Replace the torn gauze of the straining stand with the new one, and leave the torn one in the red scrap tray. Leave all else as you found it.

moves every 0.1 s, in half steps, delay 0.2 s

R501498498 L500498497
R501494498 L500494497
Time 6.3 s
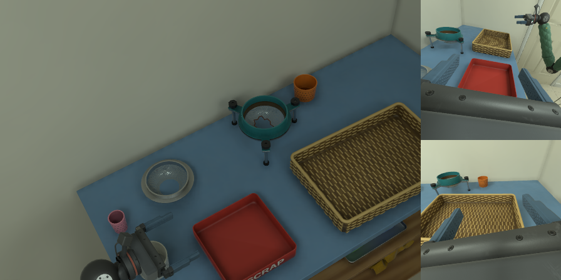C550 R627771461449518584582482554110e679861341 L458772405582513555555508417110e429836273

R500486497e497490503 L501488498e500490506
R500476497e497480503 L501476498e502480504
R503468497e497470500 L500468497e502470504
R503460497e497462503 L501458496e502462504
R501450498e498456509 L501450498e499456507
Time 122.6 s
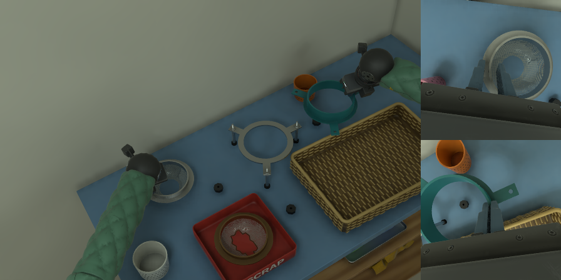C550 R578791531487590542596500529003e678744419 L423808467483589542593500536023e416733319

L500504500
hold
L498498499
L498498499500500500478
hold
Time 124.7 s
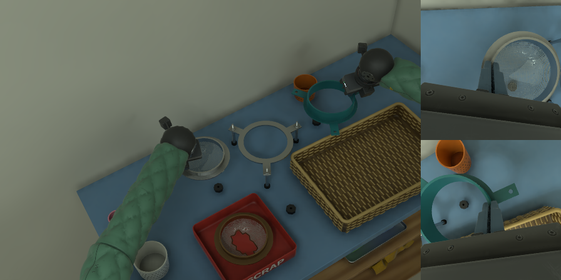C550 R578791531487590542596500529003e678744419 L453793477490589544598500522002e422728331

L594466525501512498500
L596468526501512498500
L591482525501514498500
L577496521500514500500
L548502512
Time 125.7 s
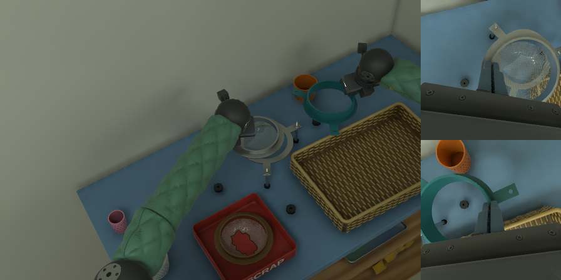C550 R578791531487590542596500529003e678744419 L489785489498589545600500504002e437727348

L536514538499500504500
L527522533
L517532520499500502500
L506536505
L501534498e533514517
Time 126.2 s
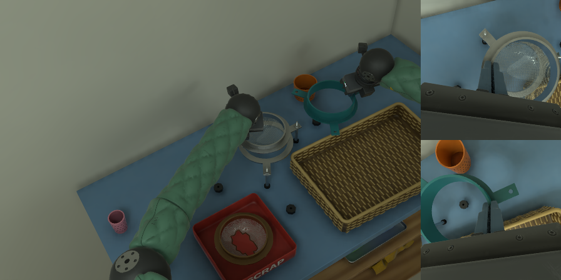C550 R578791531487590542596500529003e678744419 L495789496496590544600502504002e446727355

L500528497
L500520497
L501518496
L500512497
L500508497500500500520
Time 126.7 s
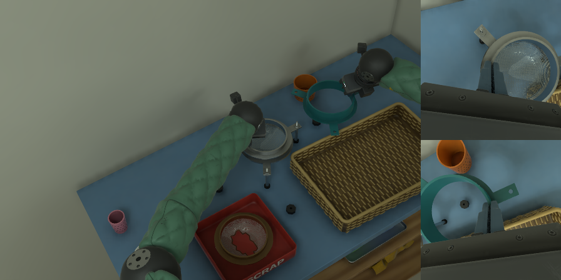C550 R578791530487590542596500529003e678744419 L496798497496590544600503504002e449730356

L500502497
hold
hold
hold
hold
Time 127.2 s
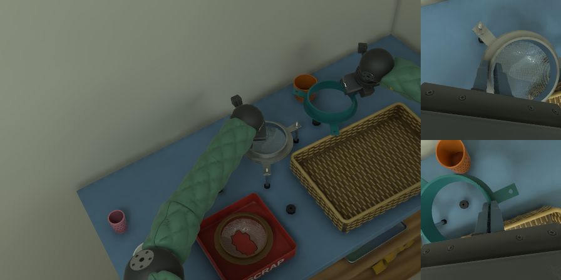C550 R578791531487590542596500529003e678744419 L496801497496590544600503504022e450731356

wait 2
L498470496500498500500
L495446490500496500540
L480436468500488497540
R498492496 L465446439500482494540
R491480489 L447460418500480494532
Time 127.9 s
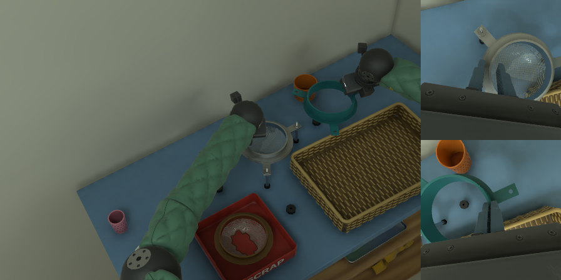C550 R578791531487590542596500529003e678744419 L495795497495590544600503506026e448729356

R477468481 L443478410500482494500
R453476465 L441486405500480494500
R431492449e448526506 L441488405498480496500
R417502440 L441490405498480496500
R416502439 L440490404500482494500
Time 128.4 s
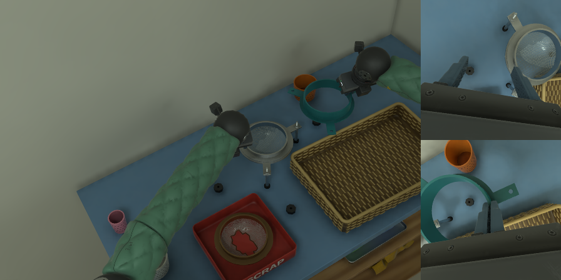C550 R573787527487590542596500529003e676744420 L483787477492590543597498523080e430729340

R414500437 L440490401500482494500
R417498437 L443488404498482496500
R417500437 L443488407498480496500
R417500440 L445488411501480496500
R426500445 L451490422500484497500
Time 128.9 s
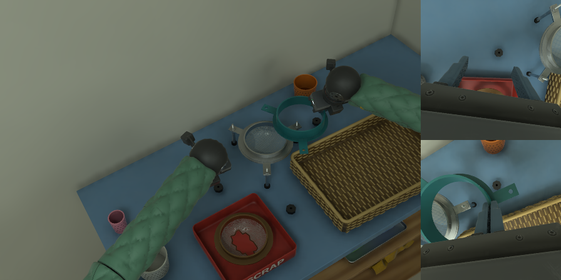C550 R551788512487590543596500529003e665750420 L468784453488591541592494539080e414729319

R440498454 L464490438500488497500
R458498467 L477492459500492497500
R473498479 L487496476
R486498488 L493496486500498500500
R491498492 L495496490
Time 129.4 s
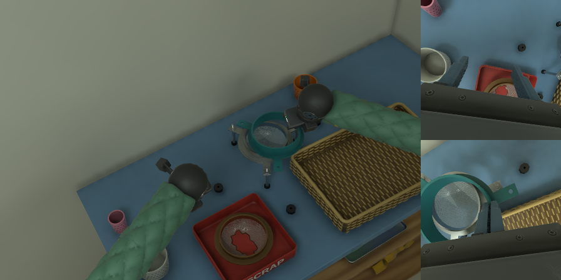C550 R534789499487590543596500529003e654754420 L456782435486591540586491551080e405729301

R497496495
R500494497500502500500
hold
hold
hold
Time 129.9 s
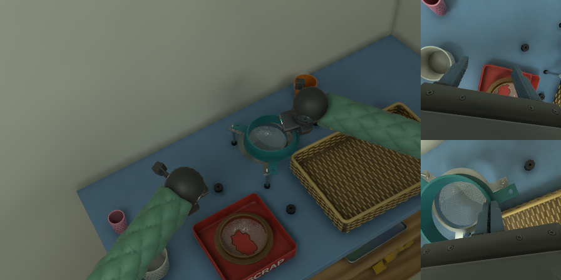C550 R531789498488590542596500529003e652755420 L455782433485591539585491551080e404728299

hold
R503496497 L504498498
R504496498
hold
R501496498
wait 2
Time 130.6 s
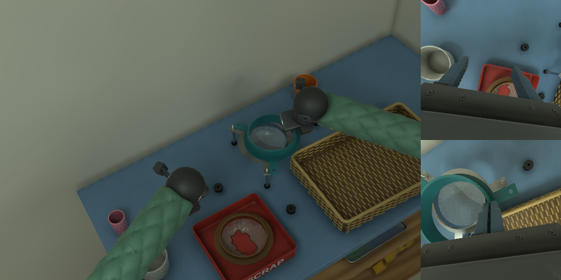C550 R532789498488590542596500528003e652755420 L455782433485591539585491551080e404728300

R491496511
R481498523
R479500524
R482502518
R489506509 L501496498
R497508503
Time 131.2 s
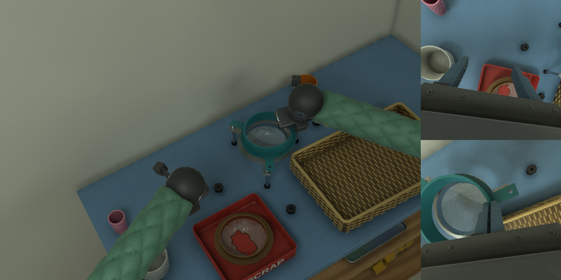C550 R529790502488590542596500528003e648754421 L455782433485591539585491551080e404728300

R503506500499500502500
hold
hold
hold
hold
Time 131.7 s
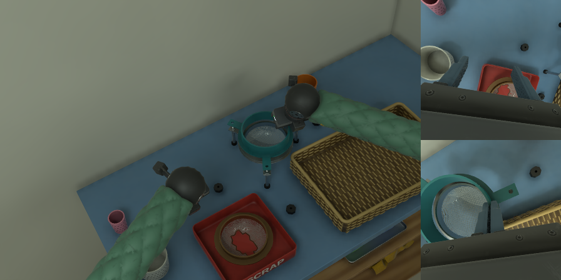C550 R527792503488590542596500528003e646755421 L455782433485591539585491551080e404728300

hold
R500496497
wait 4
R503502497502498501500
R503506497
R503508497
R501506498
R500508497
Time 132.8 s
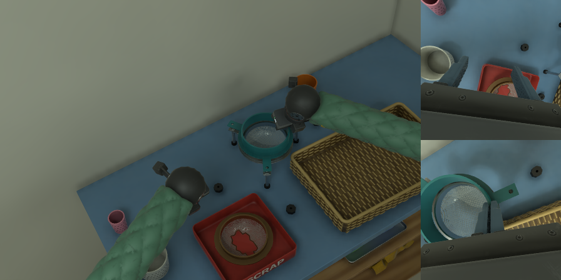C550 R527794503487590542596500529003e647755421 L455782433486591539585491551080e404728300

R500508497
R500506497
R501502498
hold
hold
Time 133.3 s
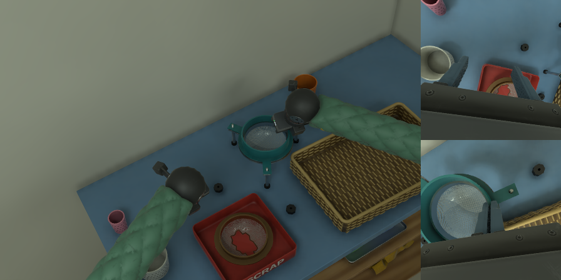C550 R527797503487590542596500529003e647756420 L455782433485591539585491551080e404728300

hold
R501498498500500500524
hold
R500496497
hold
hold
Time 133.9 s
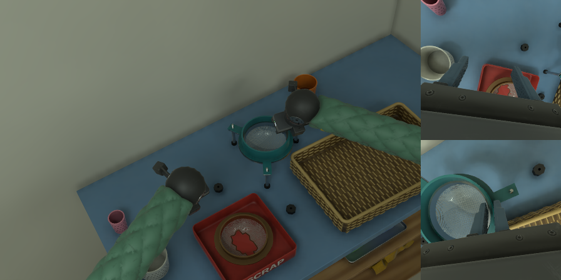C550 R527797503487590542596500529024e646756420 L455782433485591539585491551080e404728300

hold
R501484498
R501460498
R489442491498490493500
R468440476493468484500
R443458459491454477518
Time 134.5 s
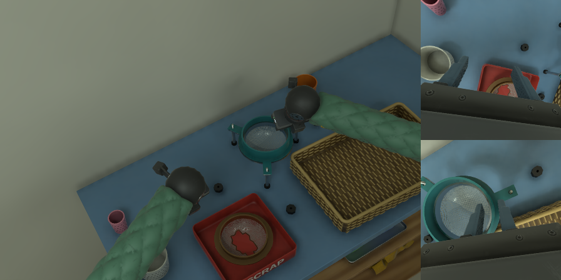C550 R527792503487590542596500530027e647755421 L455782433485591539585491551080e404728300

R422486447490450475500
R410508439490450478500
R407510439488450480500
R410510439489452482500e400490504
R410510439487452484500e395492500
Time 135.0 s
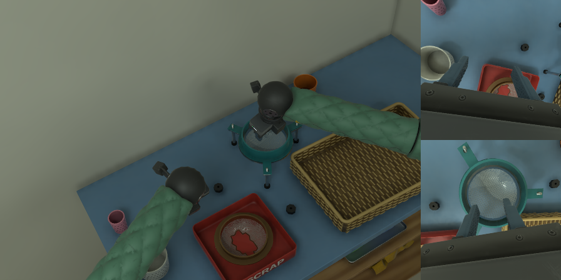C550 R509788492491595530574486566045e633748427 L455782433486591539585491551080e404728300

R413514439487450484500e396490496
R411520438486446486500
R417536443485442487500
R429558450485438487500
R447578460483436489500
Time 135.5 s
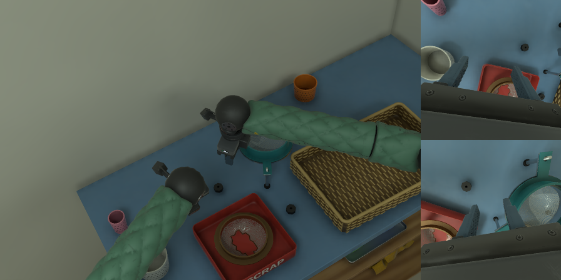C550 R485792476495599515534488593045e611744427 L455782433486591539585491551080e404728300

R470590474482438493500
R489578485485452495500
R499538492
R504504498
R504496498500500500500
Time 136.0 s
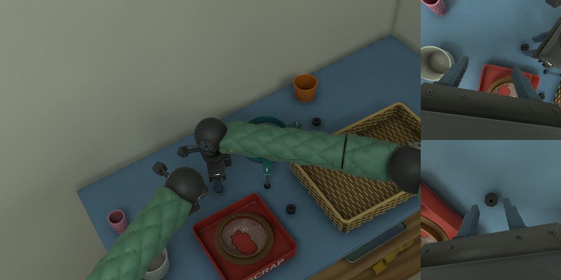C550 R474813469500600500485500599045e594745423 L455782433486591539585491551080e404728300

hold
hold
R501514498
R501530498
R503532500
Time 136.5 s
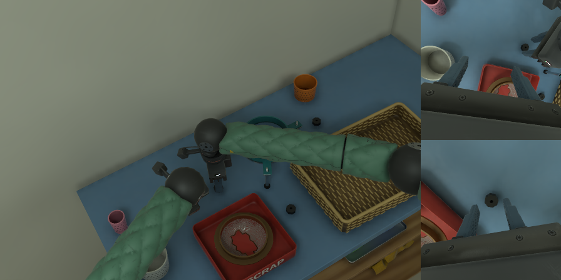C550 R475813469500600500484500599045e593745423 L455782433486591539585491551080e404728300

R503524500
R503516500
R503508497
hold
R503498500502500501460
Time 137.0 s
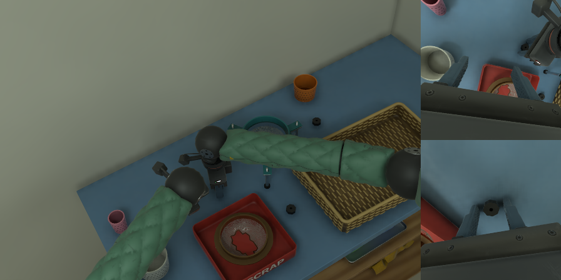C550 R474821469500600500484500599045e592747421 L455782433486591539585491551080e404728300

R503498500502500501460
R504498498500500500460
R504496498500500500472
Re475504489
hold
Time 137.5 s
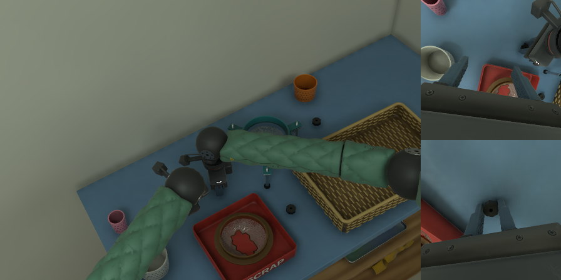C550 R475821469500600500484500599026e592747421 L455782433486591539585491551080e404728300

hold
R501496498
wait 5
R506496500
hold
hold
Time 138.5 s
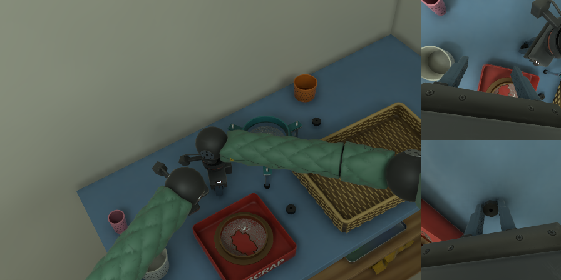C550 R475821469500600500484500599026e592748421 L455782433486591539585491551080e404728300

hold
R502476501500486500500
R503456508500468500500
R511438533500442500500
R517436557500420500500
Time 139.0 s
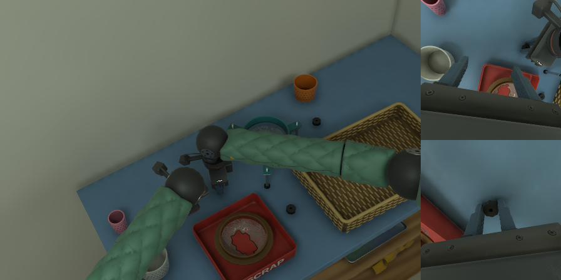C550 R475818469500600500477500597026e593748421 L455782433486591539585491551080e404728300

R522436579499410502500
R524444589499408502500e464444517
R526446593500408500500e458446512
R526448590500406500500e451438511
R524448589500408500500e443412515
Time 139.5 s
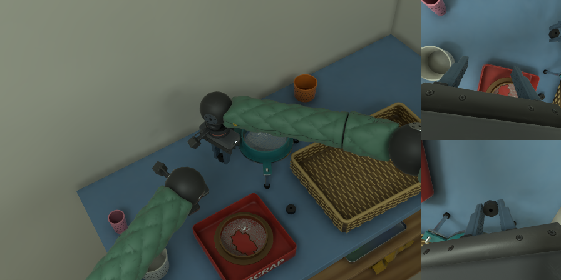C550 R479804487500600499418500558026e593734429 L455782433486591539585491551080e404728300

R524448586500412500500e435416505
R524454583502412501500e426440492
R524478568502412501500
R518494547502426501500
R512498523500458500500
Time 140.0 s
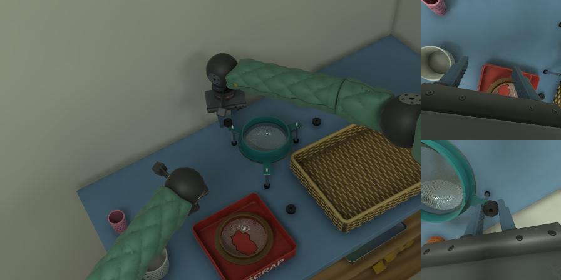C550 R485793510500600499402500480026e587716434 L455782433486591539585491551080e404728299

hold
hold
hold
hold
hold
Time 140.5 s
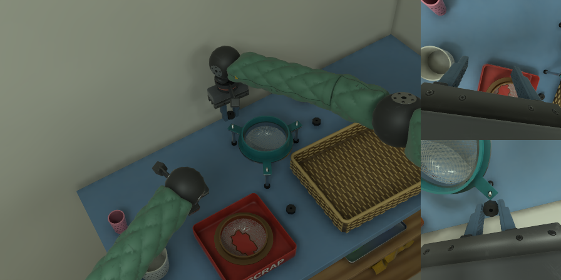C550 R486793515500600499411500455026e582713433 L455782433486591539585491551080e404728300

R504498493
R505502491
R508502491502500501500
R508502491
R508502491
R508504491
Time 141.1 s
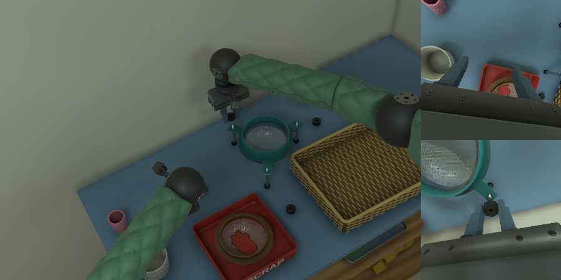C550 R487794514500600500411500455026e584714433 L455782433486591539585491551080e404728299

R508504491
R505504491
R504504493
R504504493500504500500
R504504495500538500500
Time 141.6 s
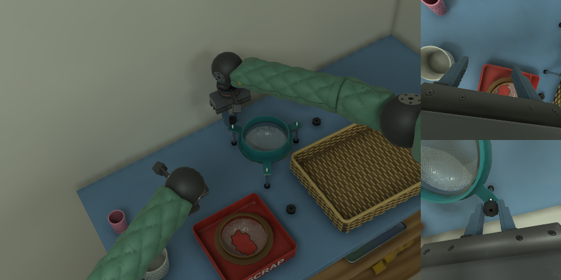C550 R487796512500600500411500455026e586715434 L455782433486591539585491551080e404728299

R503500497502582501500
R503500497503608500500
R503498497500612500500
R503498497500614500500
R504500498500614500500
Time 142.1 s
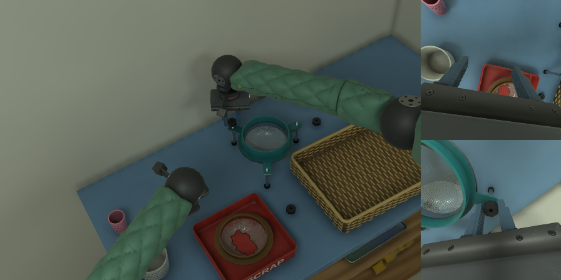C550 R487797512500600500401500513026e586717433 L455782433486591539585491551080e404728299

R504502498500614500500
R504504498500616500500
R503504497500618500500
R503502497500614500500
R505502497502616501500
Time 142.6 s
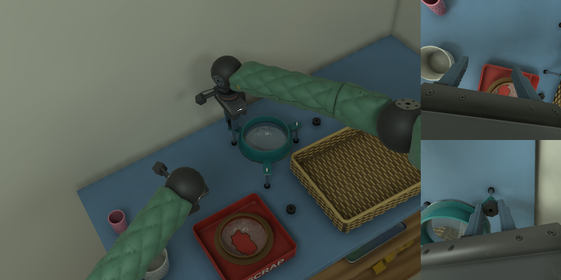C550 R487799512501600500460500592026e585718432 L455782433486591539585491551080e404728299

R505500497502614501500e453514478
R504496498500618500500
R504496498500616500500
R503496497500614500500
R505496497500616500500
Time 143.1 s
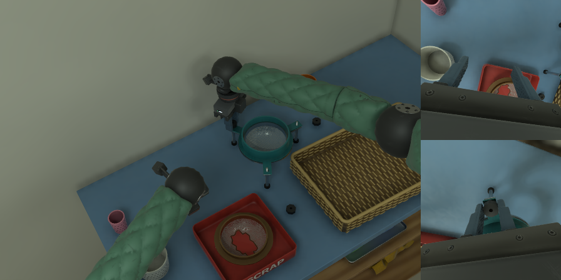C550 R487800512500600500560500580026e584721431 L455782433486591539585491551080e404728299

R505496497500614500500
R505496497500614500500
R505496497500616500500
R505496497500618500500
R505496497500614500500
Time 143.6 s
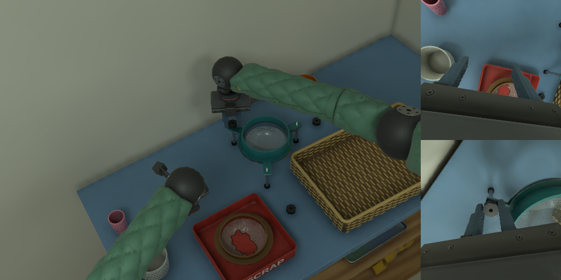C550 R487800512500600500599500489026e585722431 L455782433486591539585491551080e404728299

R505496497500616500500
R504496495500614500500e452508480
R504496495500614500500
R504496495500616500500
R504496495500612500500
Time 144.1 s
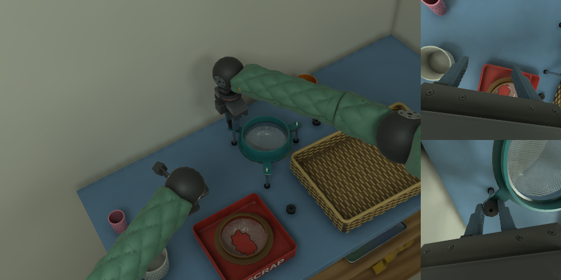C550 R488800512500600500540500409026e585724430 L455782433486591539585491551080e404728299

R504496495500578500500
R504496495500534500500
hold
hold
R504496495500500500510
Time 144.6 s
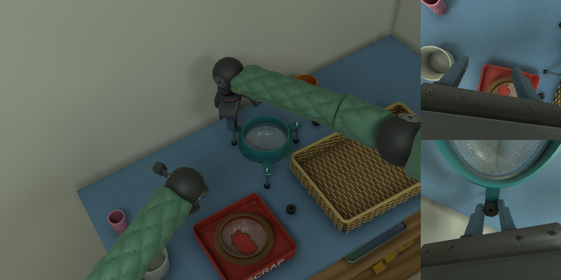C550 R488800512500600500476500403026e585726429 L455782433486591539585491551080e404728299

hold
hold
hold
R503496497500496500500
R503496497500462500500
R503496497499420502500
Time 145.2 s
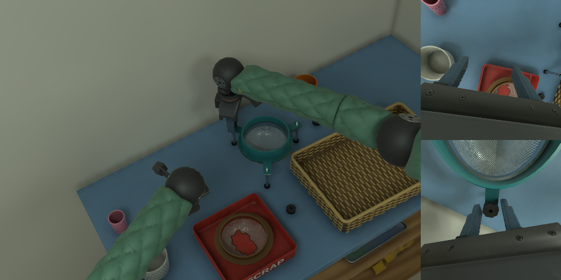C550 R488800512500600500475500403036e585727429 L455782433486591539585491551080e404728300

R504494498499394502500
R504496498500386500500
R504496498502384501500
R504496495500384500500
R505494497500386500500
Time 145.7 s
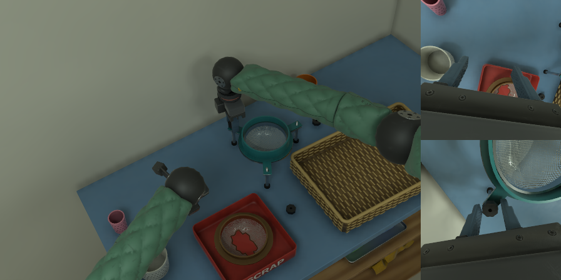C550 R488800512500600500543500410036e585725430 L455782433486591539585491551080e404728299

R503494497500382500500
R504496498499384502500
R503496497499386502500
R504496498500386503500
R504496498502384501500
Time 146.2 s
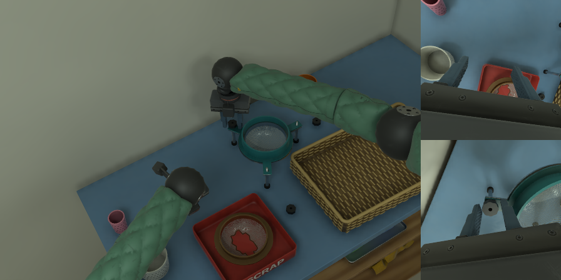C550 R488800512500600499600499492036e584722431 L455782433486591539585491551080e404728299

R505496497500388500500
R503494497500386500500e450498481
R504494498500384500500
R503496497499384502500
R504496498499384502500
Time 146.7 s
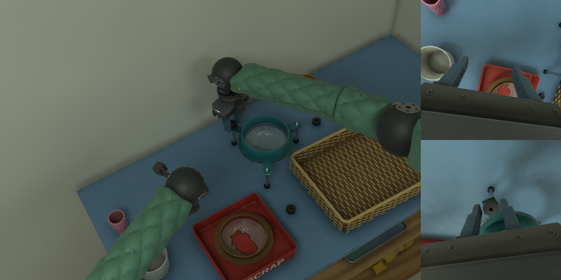C550 R488800512501600500558500582036e585720431 L455782433486591539585491551080e404728299

R504494498502386501500
R505494497502386501500
R503494497500386500500
R503496497500384500500
R501496496499386502500
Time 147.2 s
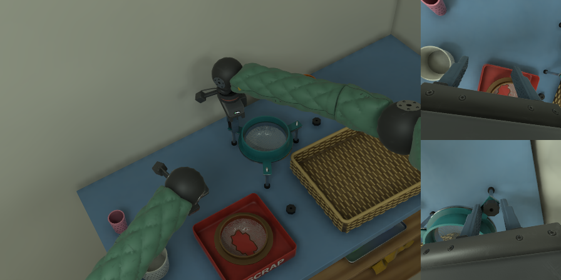C550 R488800512500600500458500591036e586719432 L455782433486591539585491551080e404728300

R504496498499386502500
R503496497500384500500
R504496498500384500500
R503494497500388500500
R504494498500424500500
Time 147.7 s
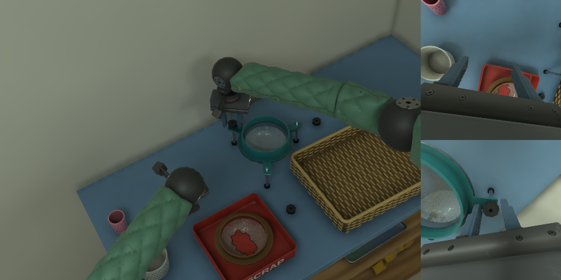C550 R487800512500600500400500509036e585717433 L455782433486591539585491551080e404728299

R505496497500468500500
hold
R504496495500500500464
R503496497
hold
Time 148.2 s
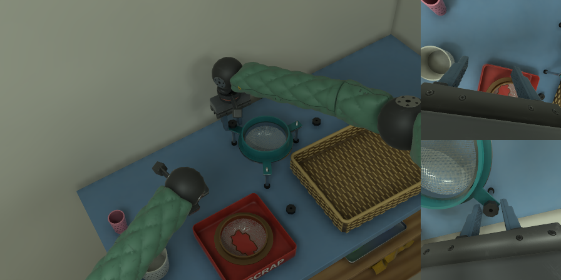C550 R488800512500600500410500456036e585717433 L455782433486591539585491551080e404728299

hold
R503496497500502500500
R503496497500538500500
R503496497502582501500
R504496498500608500500
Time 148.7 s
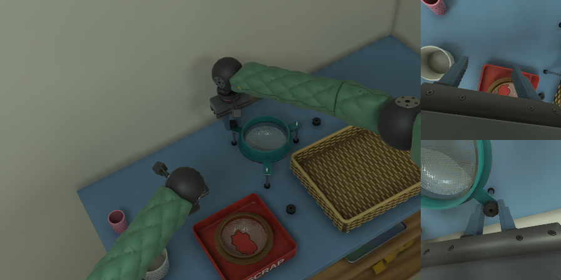C550 R488800512500600500409500458026e585717433 L455782433486591539585491551080e404728300

R504496498500614500500e453514475
R504496498500616500500
R504496498500618500500
R505496497500616500500
R505496497501614498500
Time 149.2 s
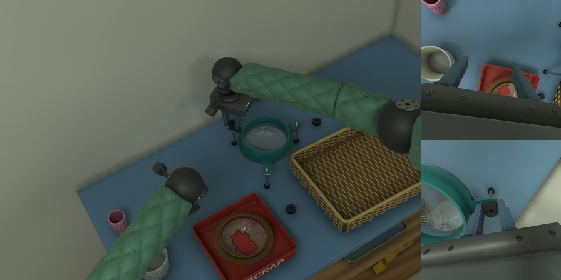C550 R487800512500600500415500552026e585718432 L455782433486591539585491551080e404728299

R505496497501614498500
R505496497500616500500
R505496497500616500500
R507496495500618500500
R505496494500614500500
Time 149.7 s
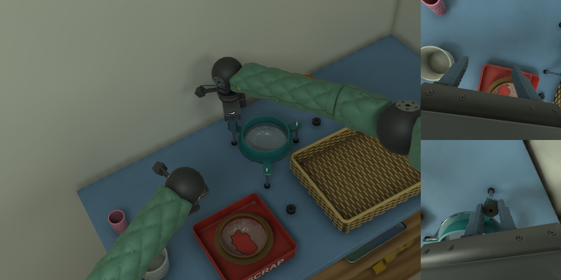C550 R487800512500600500502500600026e585719432 L455782433486591539585491551080e404728299

R507496495498614499500
R505496497498616499500
R504496495500616500500e449510477
R504496495500614500500
R504496495500618500500
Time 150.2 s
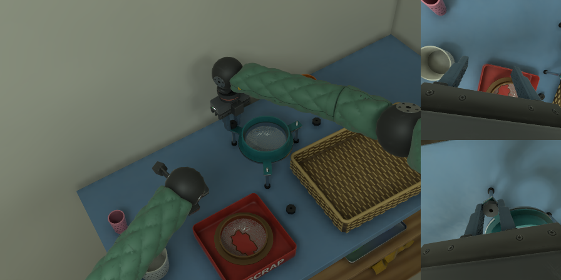C550 R487800512500600500587500550026e585721432 L455782433486591539585491551080e404728299

R504496495500614500500
R504496495500616500500
R504496495500614500500
R504496495500616500500
R503496497498618499500
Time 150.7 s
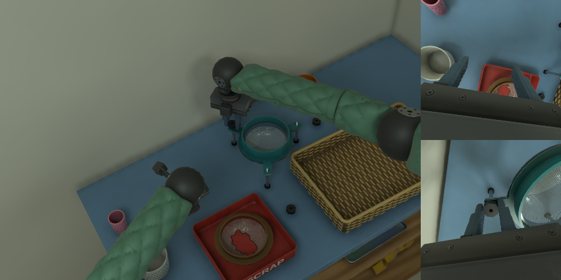C550 R488800512500600500587500450026e585723431 L455782433486591539585491551080e404728299

R503496497498616499500
R501496496500614500500
R503496497500612500500
R503496497500576500500
R503496497499534502500
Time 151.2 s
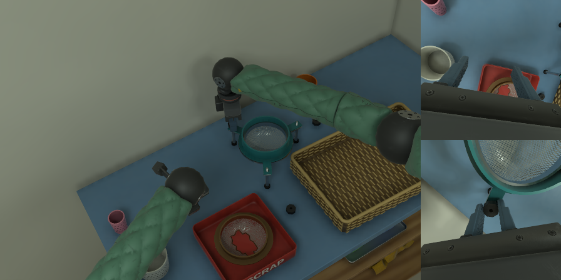C550 R488800512500600500500500400026e585725430 L455782433486591539585491551080e404728299

hold
hold
R503496497499500502510
hold
hold
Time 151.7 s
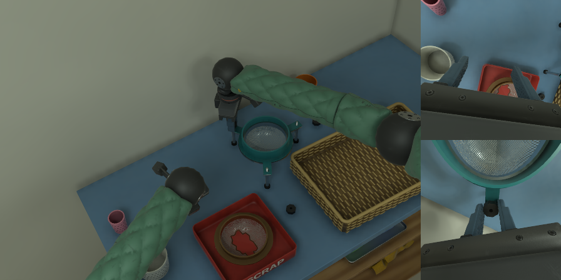C550 R488800512500600500475500403026e585725430 L455782433486591539585491551080e404728300

hold
R503494497500496500500
R503494497500462500500e452496480
R503496497500418500500
R505498497500392500500
